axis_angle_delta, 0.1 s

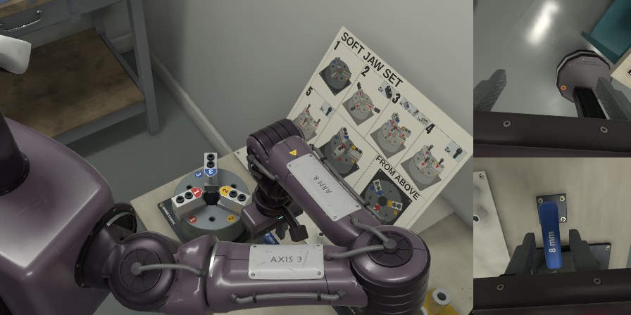R 361 -260 987, 1 0 -100, -89 46 -1, 40. L 495 345 1214, 0 0 -100, 0 -100 0, 110. Base. Camera -191 -500 1973, 55 31 -78, 51 -86 1

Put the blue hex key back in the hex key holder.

right position: 0.0 0.0 4.8; rotation: -0.44 0.89 -0.11 0.2
left position: 0.0 0.0 0.0
base: 0.0 0.0 0.0
